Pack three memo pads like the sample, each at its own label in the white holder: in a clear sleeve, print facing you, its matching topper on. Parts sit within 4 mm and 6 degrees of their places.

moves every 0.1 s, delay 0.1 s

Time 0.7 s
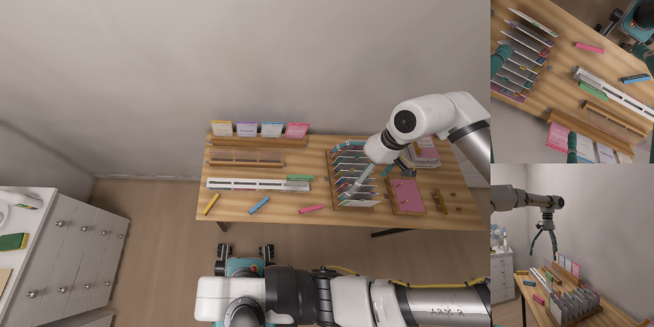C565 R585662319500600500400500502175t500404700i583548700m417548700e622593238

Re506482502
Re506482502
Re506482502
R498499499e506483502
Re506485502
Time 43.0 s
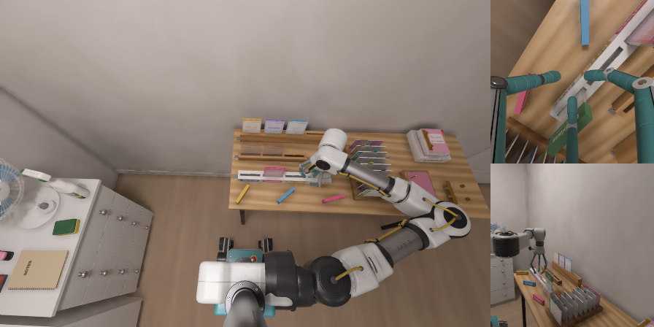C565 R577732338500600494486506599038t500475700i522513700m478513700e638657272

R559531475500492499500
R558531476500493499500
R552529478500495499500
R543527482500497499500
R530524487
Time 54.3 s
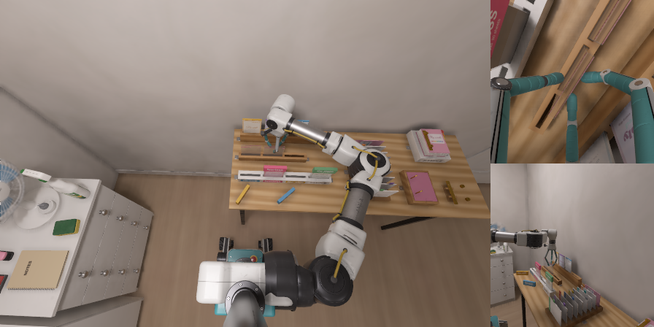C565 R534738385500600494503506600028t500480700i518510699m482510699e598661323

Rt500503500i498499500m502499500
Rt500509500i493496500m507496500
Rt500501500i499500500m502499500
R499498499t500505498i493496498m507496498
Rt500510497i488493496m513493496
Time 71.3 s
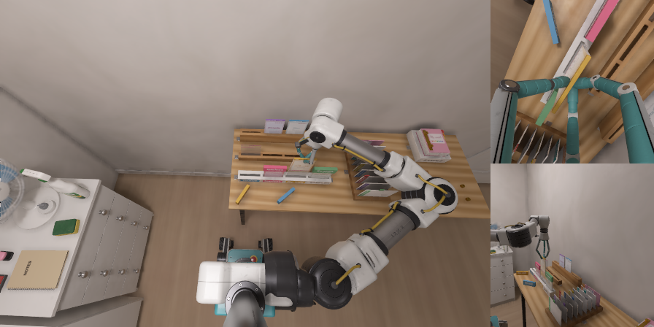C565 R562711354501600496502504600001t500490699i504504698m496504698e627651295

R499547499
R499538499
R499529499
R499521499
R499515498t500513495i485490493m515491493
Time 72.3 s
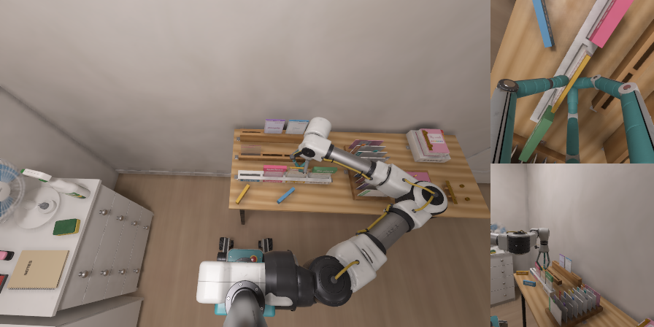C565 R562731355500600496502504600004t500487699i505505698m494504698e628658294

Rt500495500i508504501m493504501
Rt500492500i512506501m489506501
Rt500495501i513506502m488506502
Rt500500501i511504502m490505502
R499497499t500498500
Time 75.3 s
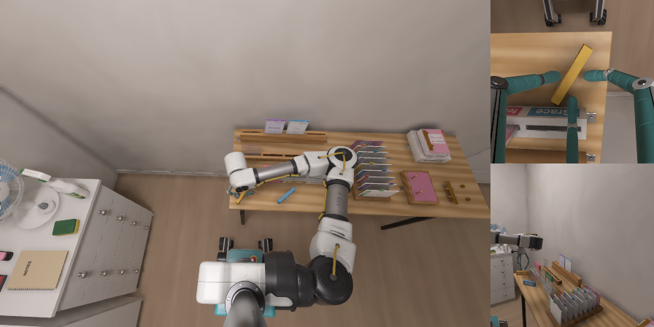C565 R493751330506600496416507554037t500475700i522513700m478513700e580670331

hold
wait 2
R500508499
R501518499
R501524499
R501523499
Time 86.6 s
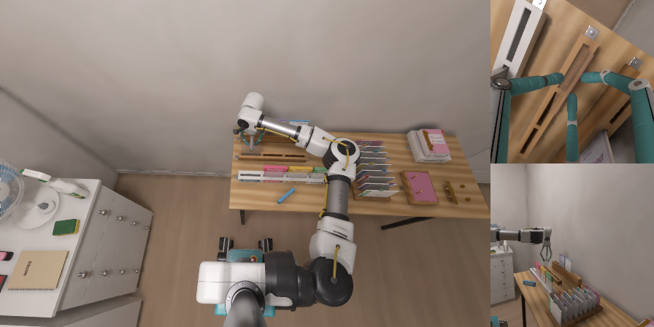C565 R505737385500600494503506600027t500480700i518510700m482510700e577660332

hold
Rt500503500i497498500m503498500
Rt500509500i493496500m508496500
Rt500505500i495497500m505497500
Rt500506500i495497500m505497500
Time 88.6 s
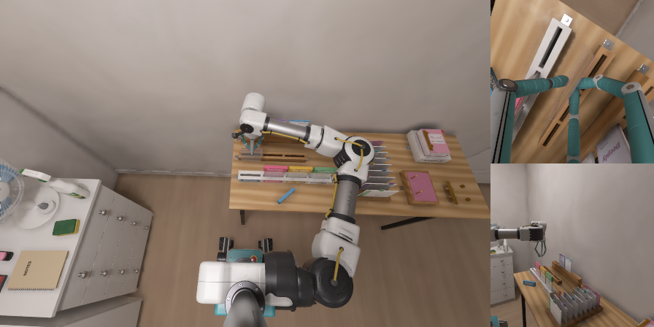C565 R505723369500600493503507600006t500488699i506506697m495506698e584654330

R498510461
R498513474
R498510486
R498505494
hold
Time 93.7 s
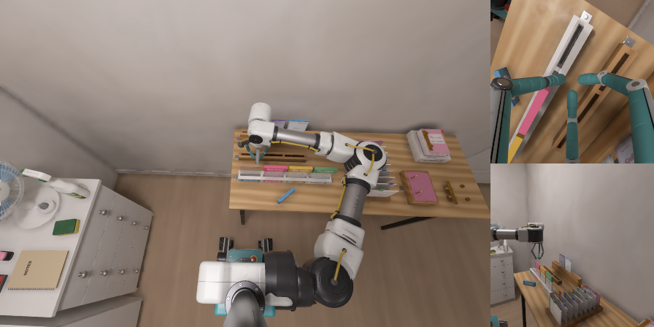C565 R515723366500600493504507600019t500483699i513508699m487507698e594654326

R553483549m497502501
R554483550
R554483550
R553483550501499500500e502491498
R553483550
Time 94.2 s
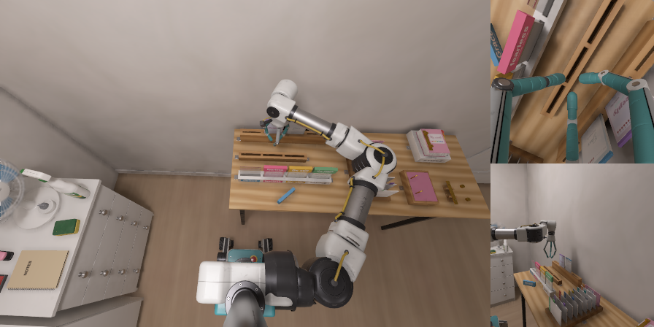C565 R536717387500600493504507600023t500482700i515509699m484509699e598651323

R553483549502499500500
R552483549
R549485546
R544489541
R536495532
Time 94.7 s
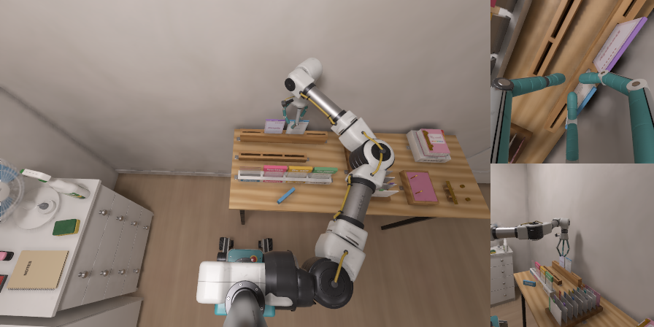C565 R557711407499600494503506600023t500482700i515509699m484509699e592648326

R525502523
R515505514
hold
hold
hold
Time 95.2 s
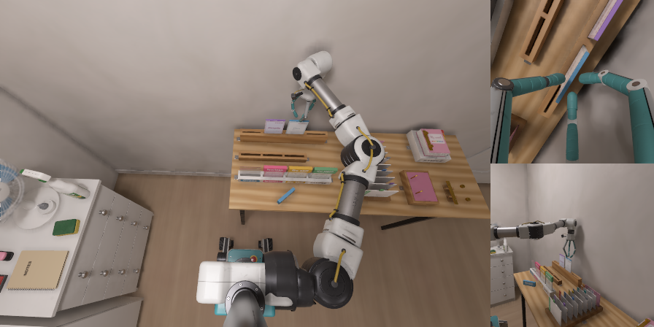C565 R564713413499600494503506600023t500482700i515509699m484509699e588649328

hold
R499507499
R499515499
R499520499
R499518499e499507501
R499512498
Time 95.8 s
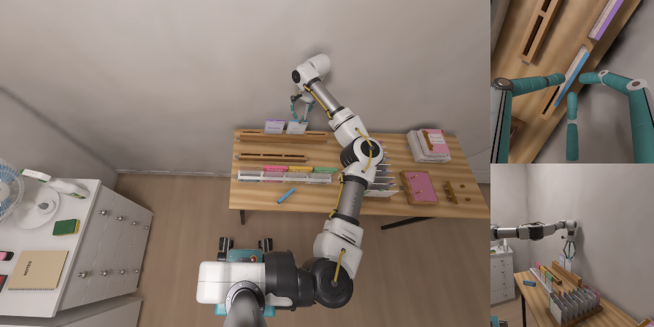C565 R564717414500600495503505600023t500482700i515509699m484509699e588651328

hold
R499501498
Rt500503500i498499500m502499500
Rt500505500i496498500m504498500
Rt500505500i496498500m504497500
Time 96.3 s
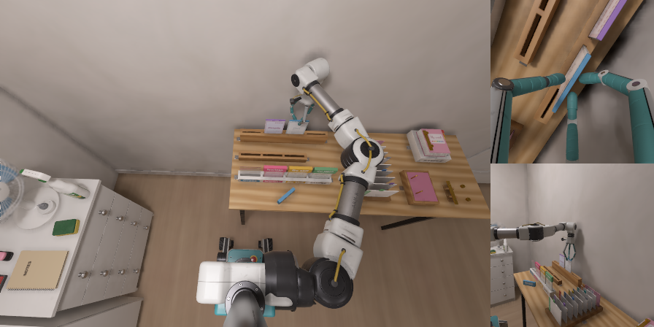C565 R564720414500600495503505600022t500483700i515509699m485509699e589651328

Rt500505500i496498500m504497500
Rt500505500i496498500m504498500
Rt500505500i496497500m504498500
Rt500500499i496497500m500499500
Ri495497500m499500500
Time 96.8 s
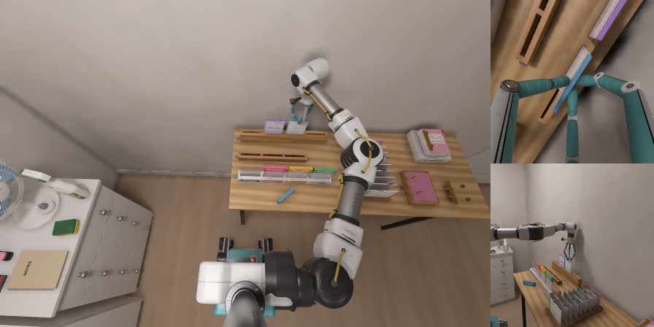C565 R564720414500600495503505600009t500490700i509506700m491506700e589651328

Ri495496500
Rt500502500i498498499m502499499
Rt500509497i492494495m511494496
Rt500516494i484489491m518489492
R499496499t500519492i481486489m519488490
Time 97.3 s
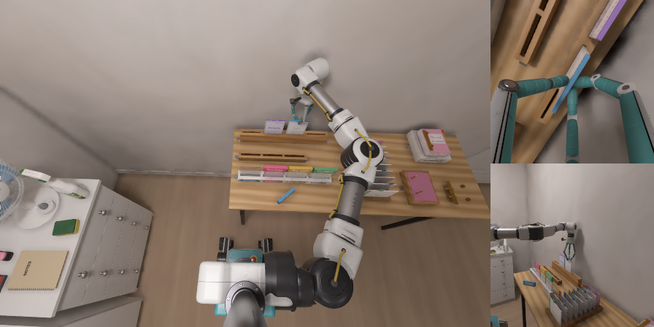C565 R564720414500600495503505600003t500489699i504504699m494504698e589651328

R499486499t500517493i480487489m519488490
R499473498i480487490m518488491
R498463498
R495458495
R485461487
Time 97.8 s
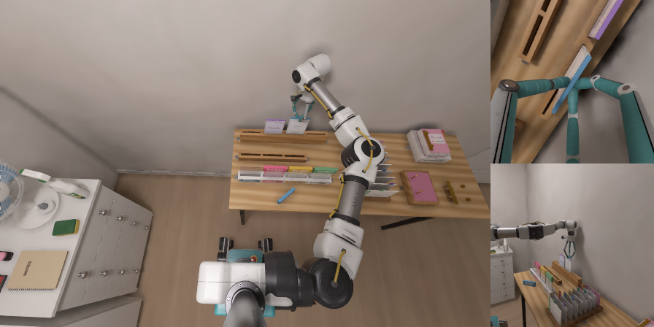C565 R564712414499600495503505600001t500491698i503504698m495504698e588647328

R474468477
R460476466e515490491
R451484458
R445490453
R442493450
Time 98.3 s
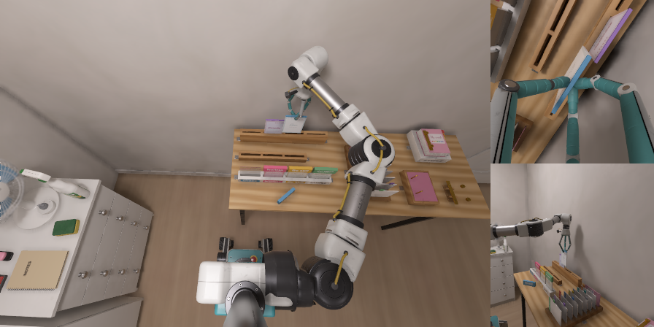C565 R551702403500600495503505600001t500491698i503504698m495504698e593643325

R442494449
R441494449e501496499
R441494450
R441494450500500500500
R442494451
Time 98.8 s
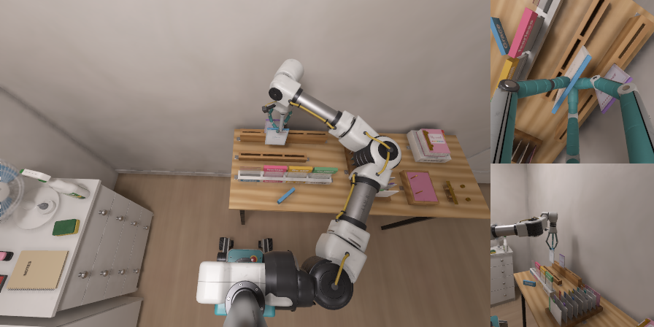C565 R531700385500600496503504600001t500491698i503504698m495504698e595642324

R443494452
R449495456
R455497461
R466500470
R476503479
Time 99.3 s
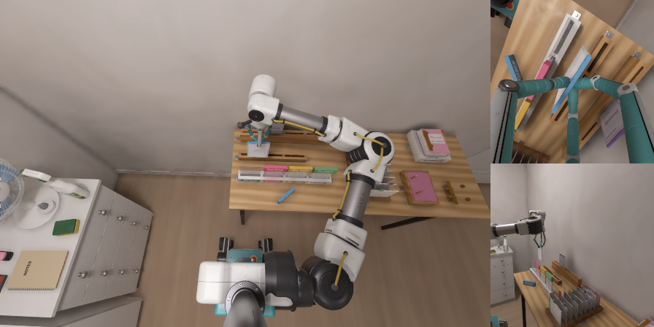C565 R508698366501600496503504600001t500491698i503504698m495504698e588640327

R486503488
R493502494
hold
hold
hold
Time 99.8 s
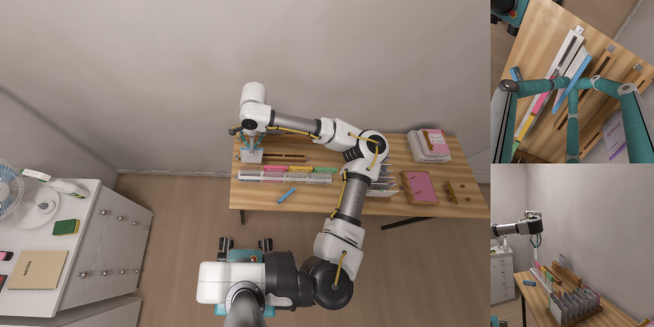C565 R504700362500600495503505600001t500491698i503504698m495504698e587641328

R499499498
R499499495i481486490
R499499493e504499499
R498499492e503498499
R498500491e503498499
R498500491
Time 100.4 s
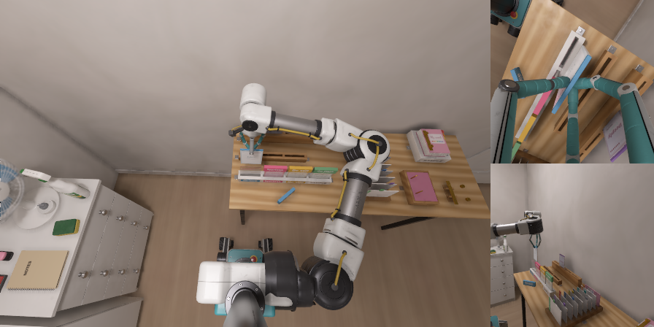C565 R504700360500600495503505600001t500491698i504504698m495504698e587640328

R499500491
R499500492501499500500
R498500492
R498500492
R498500493
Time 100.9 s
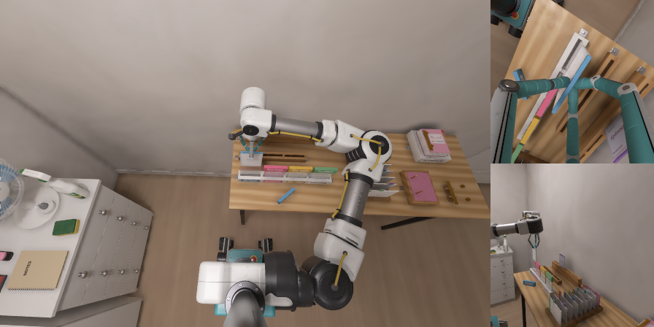C565 R504700357500600496502504600001t500491698i504504698m495504698e588640327

R498500494
R498501495
R498502496
R499503497
R499503498
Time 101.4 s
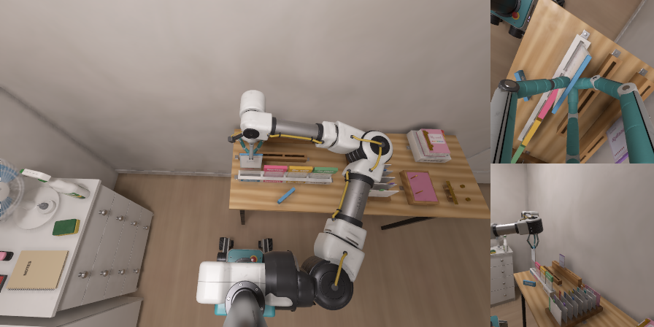C565 R503701355500600496502504600001t500491698i504504698m495504698e589640327

R499503499
R499504499
R499504499
hold
hold
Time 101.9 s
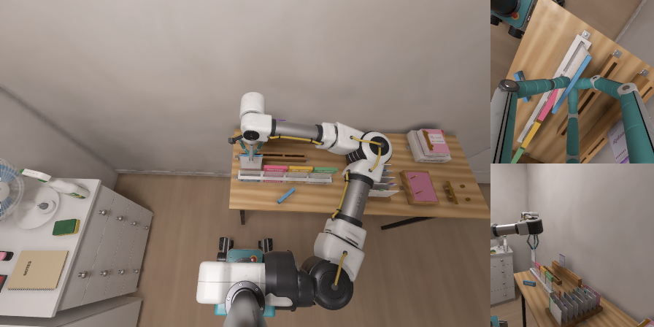C565 R503703355500600496502504600001t500491698i504504698m495504698e589641327

hold
hold
R499511499
R499524499
R499540499
R499548499
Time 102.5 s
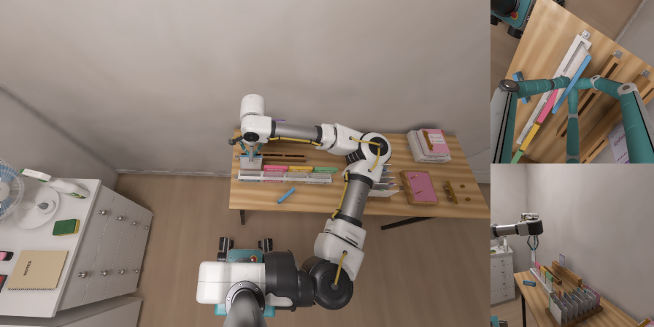C565 R504708355500600496502504600001t500491698i504504698m495504698e589645328

R499550499
R499547498e504524499
R499538499
R499529499
R499521499
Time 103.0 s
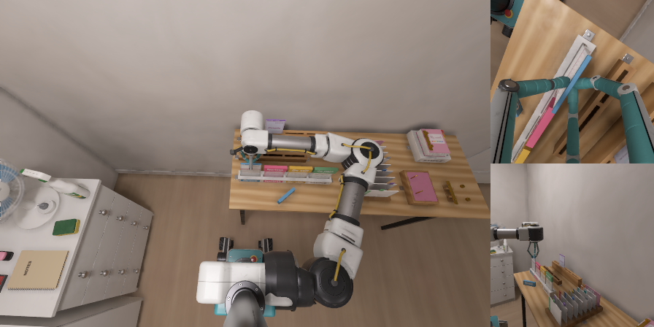C565 R503727355500600496502504600001t500491698i504504698m495504698e590655328

R499516499t500512496i486489493m514491494
Rt500504499i495496498m505497498
R499504499t500499500i501500500m499500500
R499502498i501501501m499501500
Rt500499499i502501500m499501499
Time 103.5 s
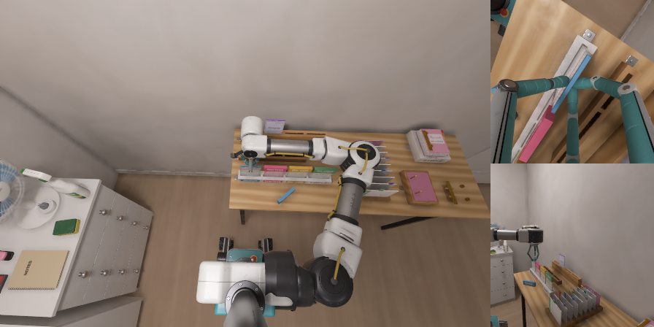C565 R503731356500600497502503600004t500488699i504504698m494504698e590657328

Rt500499500i503502501m498501500
Rt500495500i509505501m495503501
Rt500493501i514507502m493504502
Ri515507502m491504502
Rt500499500i512505502m490504502
R500499498500500500500t500498500i504501501m487506503
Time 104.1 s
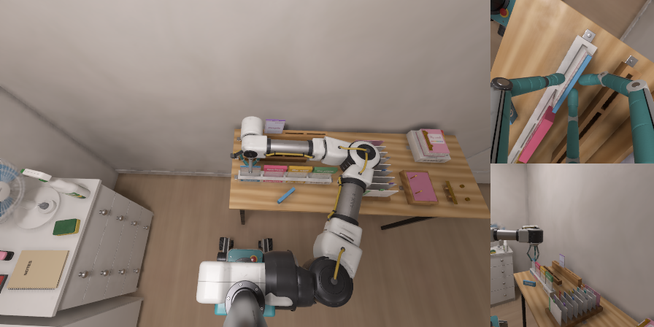C565 R503732356500600497502503600022t500481699i518511699m490507697e590657328

R500489498t500494500i503501500m484508503
R499477497m494503500
R498472490500498500500m500500499
R499475481500496500500
R506487472500492500500
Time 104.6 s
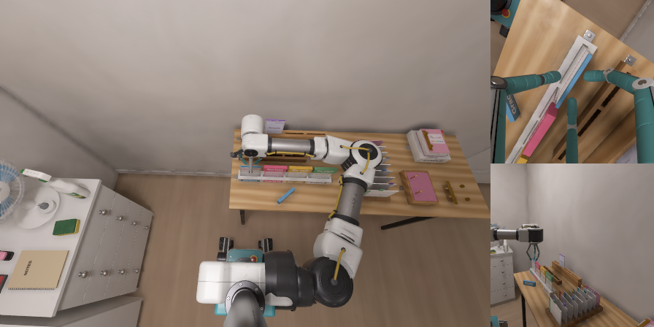C565 R503726354500600497501503600038t500475699i522513699m477513699e591654327

R515500467499489500500
R529513467499484499500
R540521471499480499500e538510476
R546526476499476499500e541511472
R548527479499475499500
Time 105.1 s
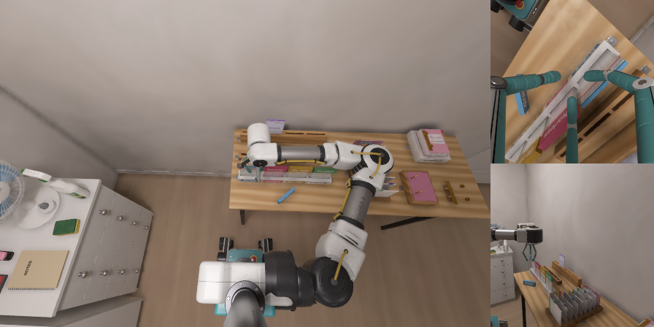C565 R513728342501600496482504598038t500475699i522513699m477513699e603656320

R548527480498475499500
R549527480498475499500
R551528480499476499500
R551529480499477499500
R548529481499481499500
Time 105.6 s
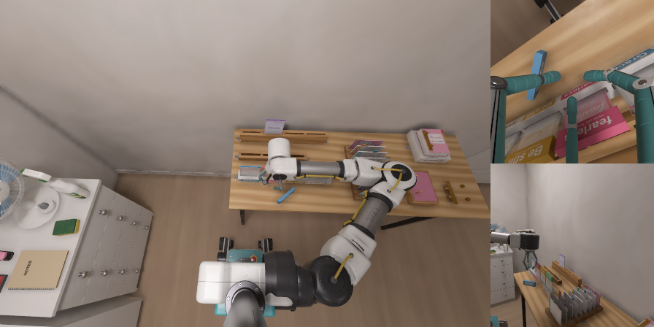C565 R533740335503600495449506586038t500475699i522513699m477513699e619661306

R541528484499486499500
R529525489
R518521492
R508513496
hold
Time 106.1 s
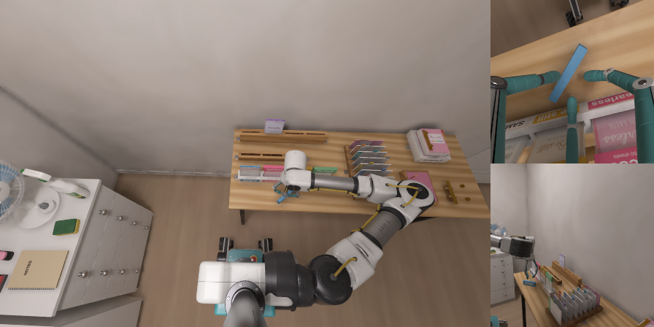C565 R547750330504600495437507577038t500475699i522513699m477513699e626665296

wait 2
R499499499
hold
R499504499
R500513499500499500500
R500521499e500508498
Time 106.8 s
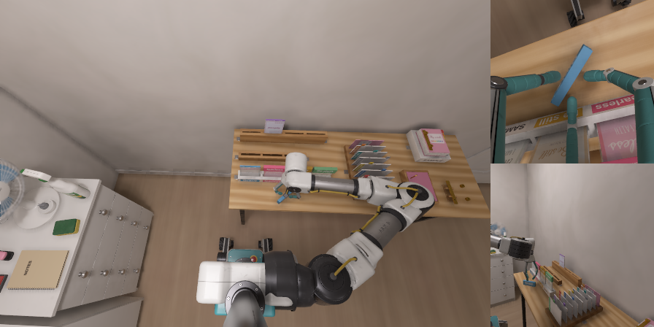C565 R548752330505600495437507577038t500475699i522513699m477513699e626666296

R499524499e500508499
R499519499
R499511499
hold
hold
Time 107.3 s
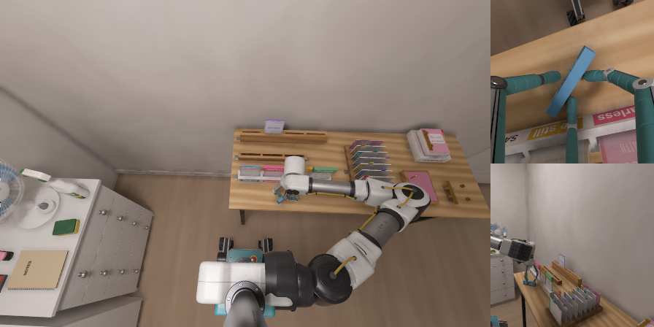C565 R548760330505600494436507576038t500475699i522513699m477513699e625668296

Rt500505500i495497500m504498500
Rt500511500i491494500m509495500
Rt500511500i490494500m510495500
Rt500502499i497499499m502499499
Rt500505498i494496497m505496498
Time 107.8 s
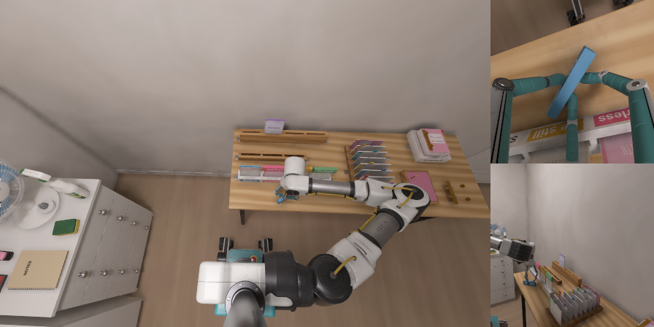C565 R548760330504600495436507576020t500483700i514509700m485509700e626668296

Rt500509496i490492495m509493496
R498493499t500510497i490492496m510492496
R498483500t500511497i489493496m510493496
R494470502500502500500
R488460505500506500500i492492497
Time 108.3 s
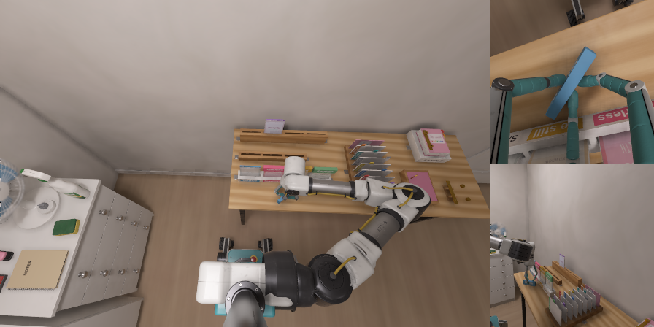C565 R548758330504600495436507576014t500484699i509508698m490508697e626668296

R480455510500510500500i494492497
R472453514500515500500
R466455517500519500500e479480528
R463457519500522500500i495491498m505493498
R463459519500523500500
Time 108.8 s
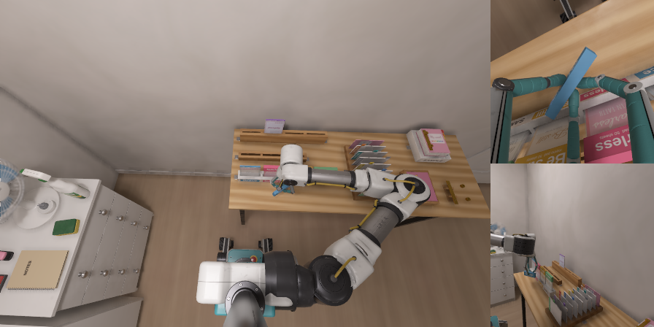C565 R538740335503600494450507587012t500484699i507508697m491508697e619659306

R463462519500523500500
R463463519500523500500
R461465520500523500500
R458468522500522500500
R453473524500521500500i495491496m504492497
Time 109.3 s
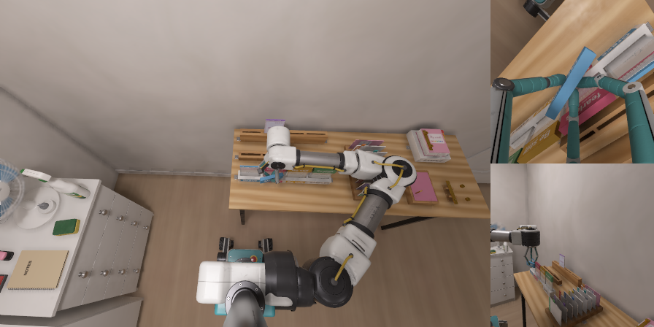C565 R524726343501600493481507598012t500484699i508507698m491508697e607653317

R452480524501518500500e461488527
R455488523501514500500e462492524
R463496519501509501500e469497518
R472502514i496491498m504492498e476502513
R482504509e487504507
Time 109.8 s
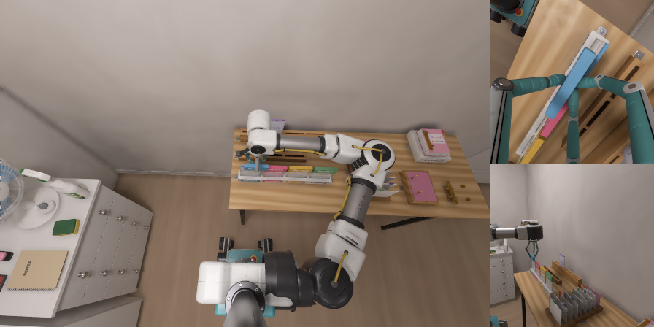C565 R507719352500600493502507600012t500484699i507507697m491507697e592649326

Re493502504
hold
hold
Ri497490497m503492498
R499499499
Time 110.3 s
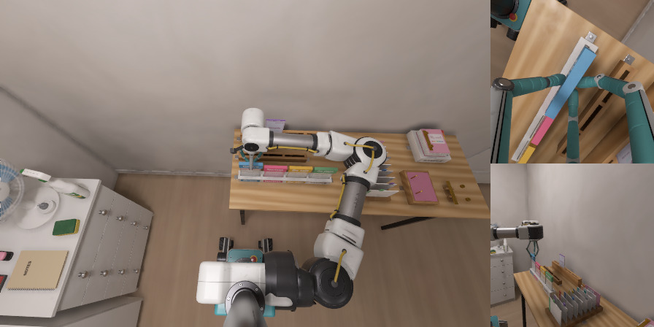C565 R504721354499600494503506600012t500483699i508507698m491507697e590650327

hold
R499500501
R499501503499500500500i493494497m507495497
R499503504
R499503504498499500500
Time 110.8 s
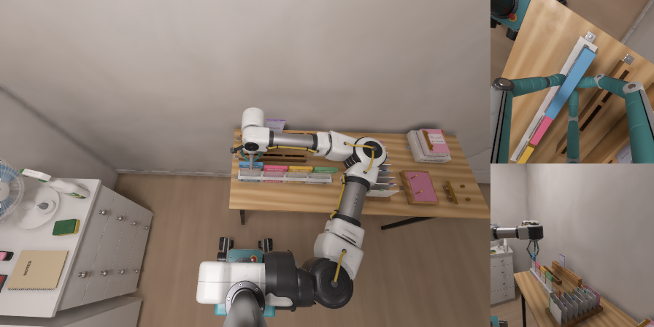C565 R504721355499600493502507600012t500484699i507508698m492508697e590650328

R499504503
R500504503i494492496m505493497
R499505501
R499505500
R499505499
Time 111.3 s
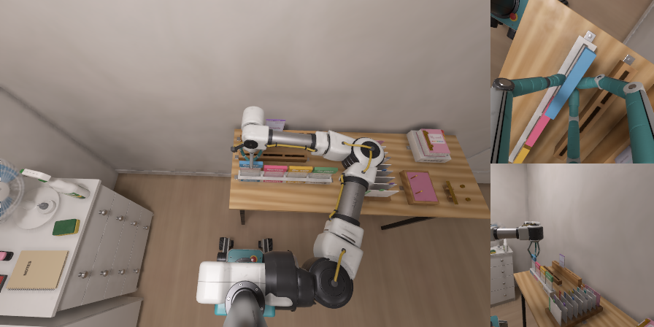C565 R504723356499600492502508600012t500484699i507508697m492507697e590652328

R499506499
R499506499
R499506499m504493498
R499505499i495491498
R499505499
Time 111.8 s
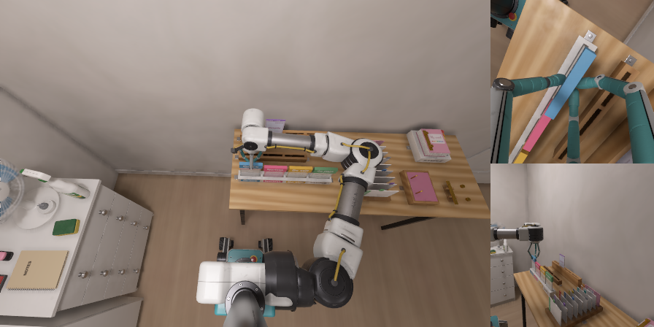C565 R504726356499600492502508600012t500484699i507507697m492507697e590653328

R499506499
R499506499
R499506499
R499506499
R499506499
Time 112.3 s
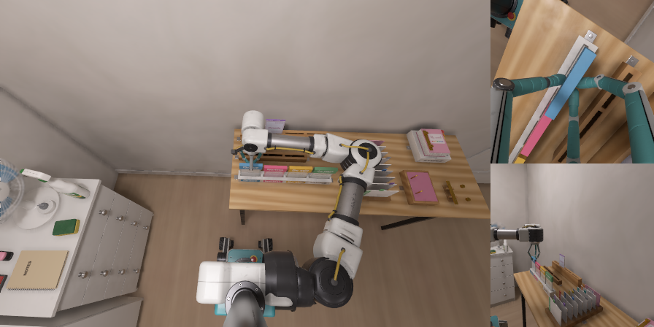C565 R504729356499600492502508600012t500484699i507507698m492507697e590655328

R499506499
R499506500
R499506499
R499506499i496490497m504492498
R499505499
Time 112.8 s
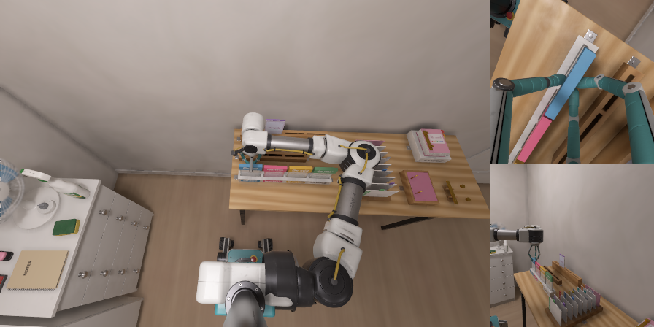C565 R504732356499600492502508600012t500484699i507507698m492507697e590656328

R499503499
hold
Ri494494496m505494497
hold
hold
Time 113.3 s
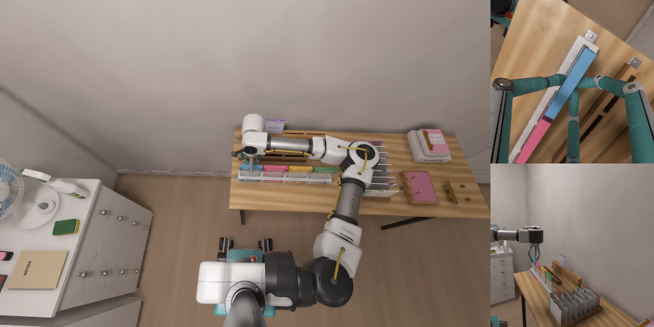C565 R504733356499600492502508600011t500484699i507507697m492507697e590657328

hold
Rt500505498i497496499m503497499
Rt500499500i501500500m500500501
Rm499500500
Rt500499500i502501500m498501500
Rt500499500i502501500m498501500
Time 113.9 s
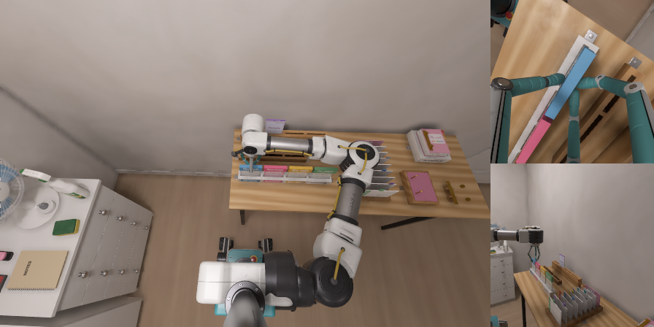C565 R504733356499600492502508600014t500482699i508508697m492508697e589657328

Rt500498500i503501500m497501500
Rt500493500i510504501m491504501
Rt500494500i510504502m490503501
Ri509503502m492503501
Rm496501501
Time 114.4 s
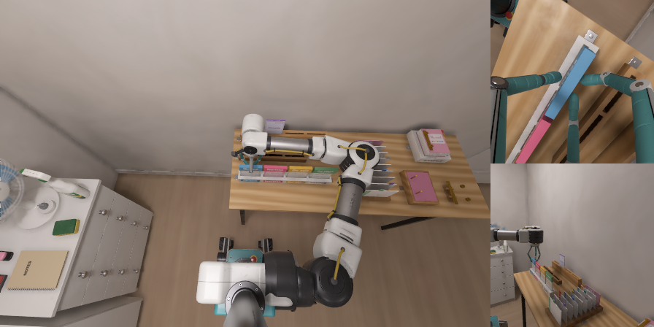C565 R504733356499600492502508600033t500475699i518513699m482512698e590657328

R499494499t500495500i507502500m493503501
R499484499t500494500i507503500m493503501
R499473498
R500463496
R503457491501500500500e506475496
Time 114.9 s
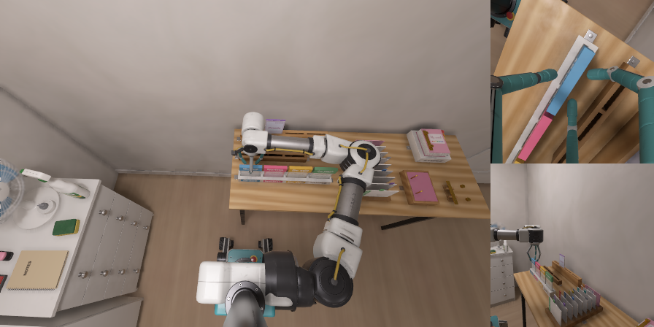C565 R504728356499600492502508600049t500469699i527516699m473515700e590654328

R507454484502500499500
R511454476504501499500
R515456468504501499500
R517461466504501499500
R516465468504500499500
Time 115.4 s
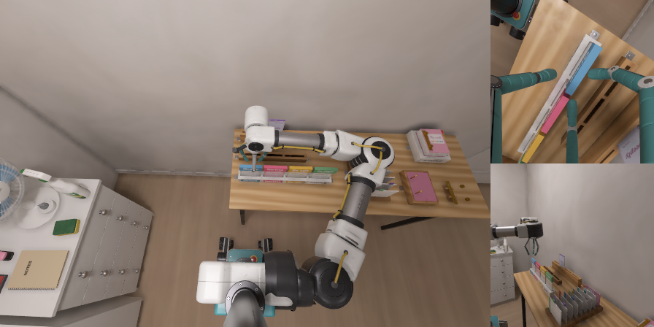C565 R508711349500600496502504600049t500469699i527516699m473515700e597644324

R513472473503500499500
R509479479
R506486486
R502492492500500500500
hold
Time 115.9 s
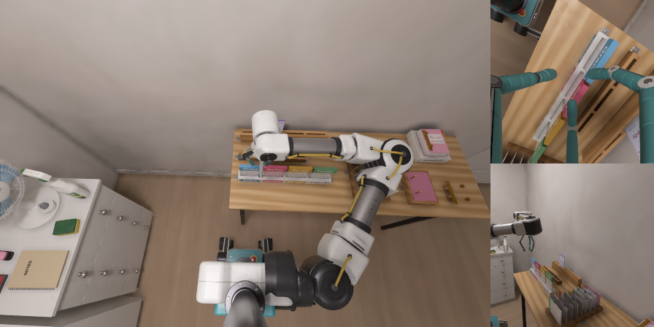C565 R513701340500600500502500600049t500469699i527516699m473515700e601639320

R499498498
hold
hold
hold
hold
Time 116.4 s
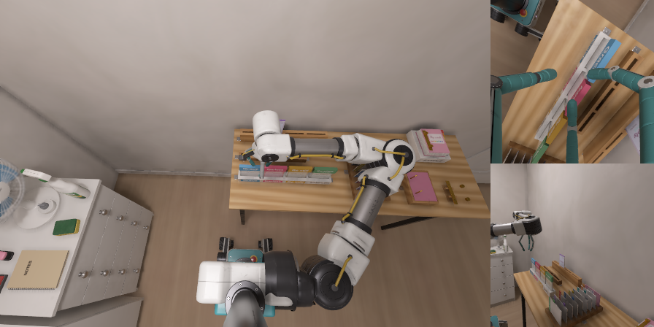C565 R513701340500600500502500600049t500469699i527516699m473515700e601639320

hold
hold
hold
hold
